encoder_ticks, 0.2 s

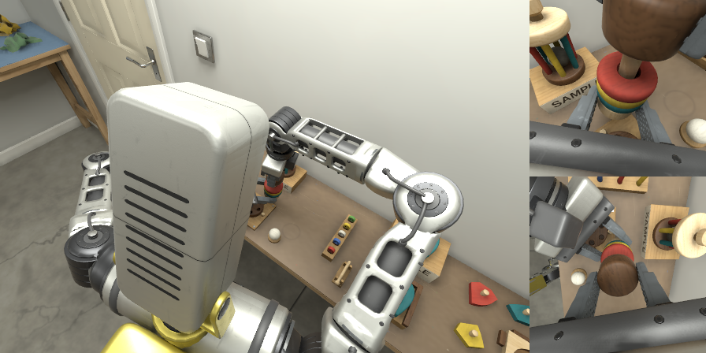R joints 126 14 -106 94 -64 74 161, 432 13 175, 18 10 -98, 98 4 18, 48. L joints 71 50 -83 129 -144 44 33, 446 29 71, 59 -63 -51, -80 -56 -23, 48. Torso joints 362. Base. Camera -24 -142 736, 60 24 -77, 41 -91 3
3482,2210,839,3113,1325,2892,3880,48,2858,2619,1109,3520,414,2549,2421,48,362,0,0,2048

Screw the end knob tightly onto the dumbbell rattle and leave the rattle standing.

3480,2207,838,3108,1327,2897,3878,58,2855,2621,1110,3520,409,2545,2422,30,362,0,0,2048
